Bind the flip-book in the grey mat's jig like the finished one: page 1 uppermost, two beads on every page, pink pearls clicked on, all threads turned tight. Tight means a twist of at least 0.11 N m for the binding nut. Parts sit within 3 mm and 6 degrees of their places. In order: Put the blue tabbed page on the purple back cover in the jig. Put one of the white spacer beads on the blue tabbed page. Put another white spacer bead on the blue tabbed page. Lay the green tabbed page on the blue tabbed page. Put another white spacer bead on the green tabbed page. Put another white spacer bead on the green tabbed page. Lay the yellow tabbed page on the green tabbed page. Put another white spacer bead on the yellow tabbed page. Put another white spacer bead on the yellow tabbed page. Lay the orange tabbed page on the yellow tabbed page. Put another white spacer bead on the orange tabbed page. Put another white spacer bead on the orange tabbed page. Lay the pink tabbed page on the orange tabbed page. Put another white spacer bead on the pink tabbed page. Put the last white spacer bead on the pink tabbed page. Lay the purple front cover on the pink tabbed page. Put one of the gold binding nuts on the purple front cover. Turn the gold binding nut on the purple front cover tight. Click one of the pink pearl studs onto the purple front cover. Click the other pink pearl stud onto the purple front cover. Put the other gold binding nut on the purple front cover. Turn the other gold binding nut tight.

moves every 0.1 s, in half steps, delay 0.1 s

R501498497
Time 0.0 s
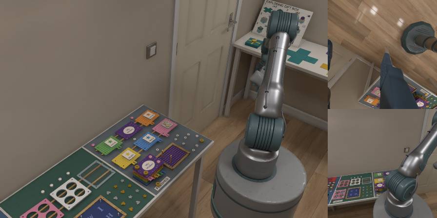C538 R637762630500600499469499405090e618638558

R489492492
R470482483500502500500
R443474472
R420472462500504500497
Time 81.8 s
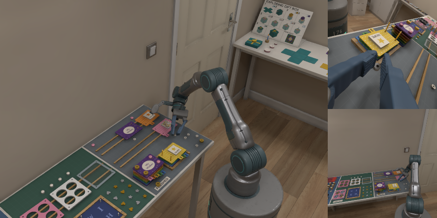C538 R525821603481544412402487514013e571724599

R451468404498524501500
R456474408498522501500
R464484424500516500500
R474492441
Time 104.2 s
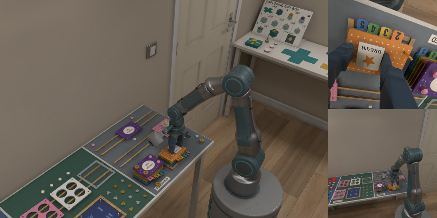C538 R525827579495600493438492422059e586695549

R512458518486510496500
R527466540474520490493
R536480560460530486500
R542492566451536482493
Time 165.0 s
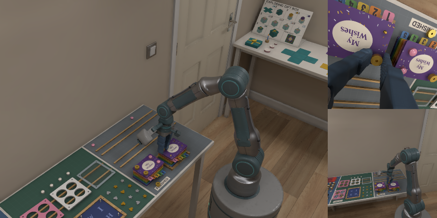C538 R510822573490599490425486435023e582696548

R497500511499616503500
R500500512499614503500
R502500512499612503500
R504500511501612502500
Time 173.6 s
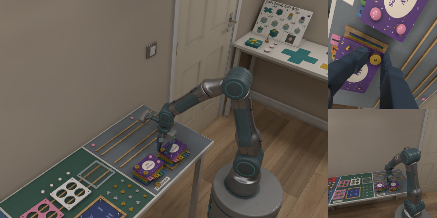C538 R509822576487599504405487528030e583695545

R502498483500384500500
R505498484500382500500
R507498484500382500500
R511498487500380500500
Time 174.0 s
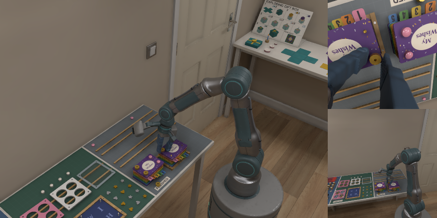C538 R509822572489599493421487440030e583695547

R515498489499380498500
R516498491499380498500
R518498495499380498500
R519498496499380498500
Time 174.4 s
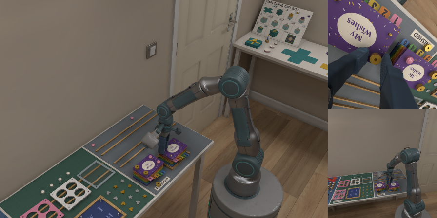C538 R512822571497599487483486402030e580696548

R517498502502382499500
R516498505502382499500
R516498507501380497500
R513498511501380497500
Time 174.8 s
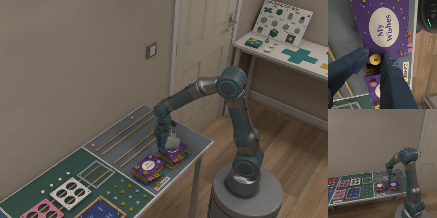C538 R515821572508599489563486423030e577697549

R510498513502380499500
R508498514502382499500
R504498516502382499500
R500498516502382499500
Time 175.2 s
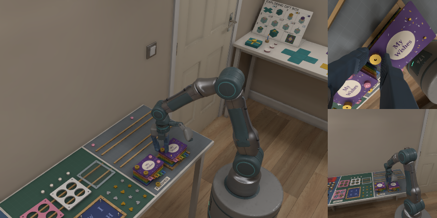C538 R517822575513599499599487497030e577697548

R499498514502380499500
R493498513502380499500
R491498509502398499500
R492498502502430499500
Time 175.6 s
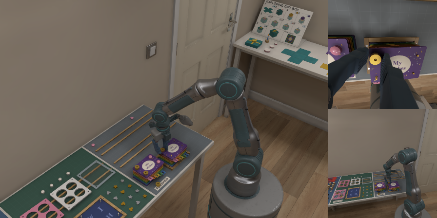C538 R515822578510599509570486570030e578697546

R495500498502462499491
R496500497501484502500
hold
R502498499
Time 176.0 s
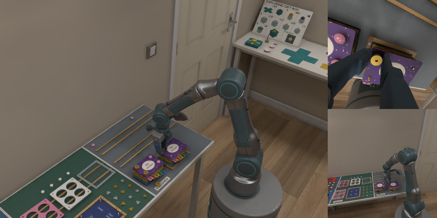C538 R514822578508599511556486582023e578697546

hold
hold
R506496494500550500500
R509496491500598500500
R509498488498622501500
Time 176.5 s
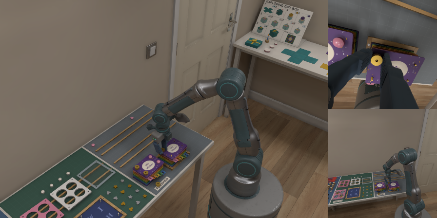C538 R515822577511599509580486559023e577697546

R507498487498622501500
R504498486498622501500
R501498486498622501500
R498498485498622501500
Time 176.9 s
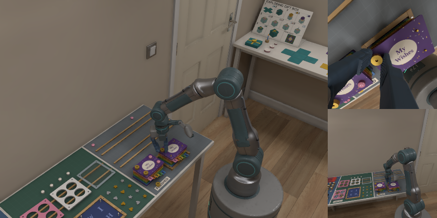C538 R516822574513599496593486466023e576698548

R497498486498622501500
R493498488498622501500
R491498491498622501500
R490498494498622501500
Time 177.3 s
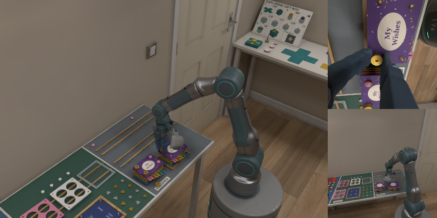C538 R514822572505599487534486407023e577697549

R489498497499622503500
R490498499499622503500
R489498501498622501500
R490498503498622501500
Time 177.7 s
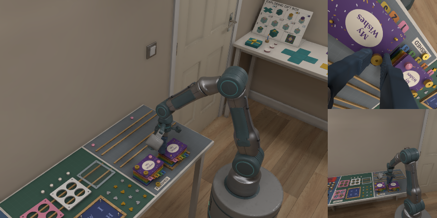C538 R511822572494599487460486410023e580696549

R490498506500622500500
R493498508501622502500
R494498510499622503500
R499496510499618503500
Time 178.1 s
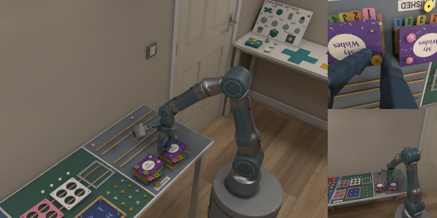C538 R509822574487599497402486484023e583695547

R500496512501614502500
R503498510501612502500
R506498510501612502500
R508498510498612501500
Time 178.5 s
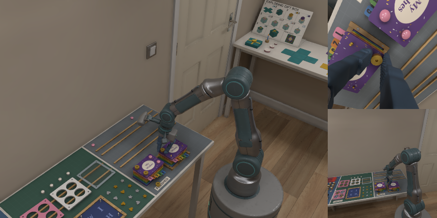C538 R510822576488599507415486550023e584695545

R509498509498614501500
R511498508500618500500
R514498504500620500500
R510498501500596500507
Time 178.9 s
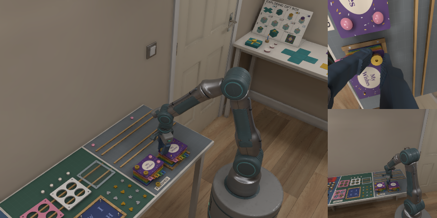C538 R512822578497599513480486597023e581695545

R507498501500550500500
hold
hold
R497496499500474500500
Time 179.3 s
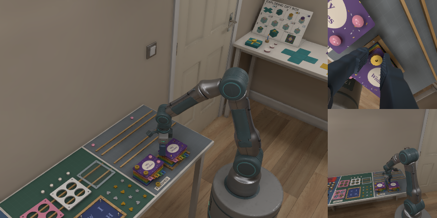C538 R512822578500599514502486599030e580696545

R491496500502430499500
R488496500502394499500
R488496495500382500500
R490496490500382500500
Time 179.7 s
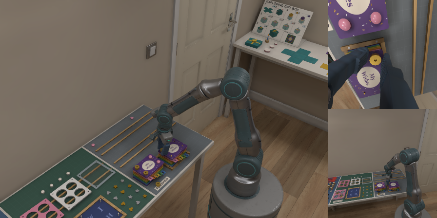C538 R510822578493599511442486581030e582695545

R492498486501384502500
R496498484500384500500
R498498485500386500500
R501498486500386500500
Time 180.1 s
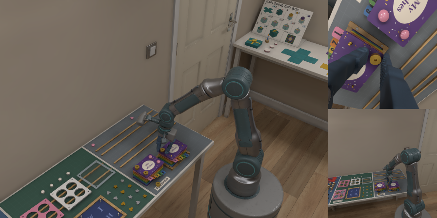C538 R509822575487599501401487502030e583695546

R506498485500384500500
R507498484500380500500
R510498485500380500500
R514498488499380498500
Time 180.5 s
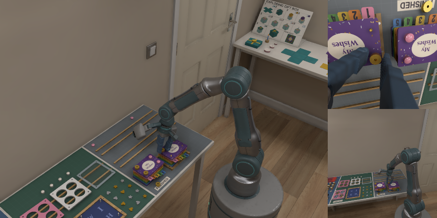C538 R510822572489599492425486435030e582695547

R516498491499380498500
R515498494500380500500
R517498497500380500500
R519498501501380497500
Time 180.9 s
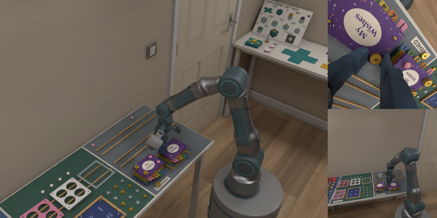C538 R513822571499599486500486401030e579696549

R518498504501382497500
R516498507501382497500
R515498510502382499500
R511498512502380499500
